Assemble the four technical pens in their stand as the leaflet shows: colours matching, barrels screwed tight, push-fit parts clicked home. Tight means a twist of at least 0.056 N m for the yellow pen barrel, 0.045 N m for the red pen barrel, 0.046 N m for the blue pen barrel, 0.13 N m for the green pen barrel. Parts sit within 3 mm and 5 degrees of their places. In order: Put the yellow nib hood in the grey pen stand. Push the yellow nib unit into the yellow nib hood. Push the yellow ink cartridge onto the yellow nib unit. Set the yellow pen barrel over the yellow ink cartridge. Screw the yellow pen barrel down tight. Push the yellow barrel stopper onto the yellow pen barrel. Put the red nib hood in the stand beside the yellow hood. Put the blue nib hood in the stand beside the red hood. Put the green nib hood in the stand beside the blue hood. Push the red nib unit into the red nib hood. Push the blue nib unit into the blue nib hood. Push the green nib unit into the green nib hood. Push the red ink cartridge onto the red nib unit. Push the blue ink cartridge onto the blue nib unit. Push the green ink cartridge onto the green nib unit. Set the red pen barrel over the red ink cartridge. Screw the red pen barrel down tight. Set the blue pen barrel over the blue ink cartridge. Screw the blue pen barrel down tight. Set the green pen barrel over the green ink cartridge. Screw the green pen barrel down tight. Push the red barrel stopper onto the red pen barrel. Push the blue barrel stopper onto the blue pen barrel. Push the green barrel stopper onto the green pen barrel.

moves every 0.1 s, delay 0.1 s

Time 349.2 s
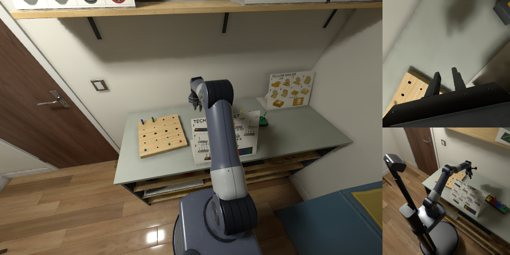C549 R512655423506599515592500461030e525562339 E491549

B495558500
B495552500
B496543500
B498533499
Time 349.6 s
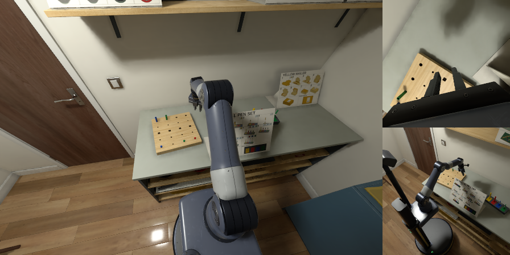C549 R512655423506599515592500461030e525562339 E491549

B499521499
B499509500
hold
hold
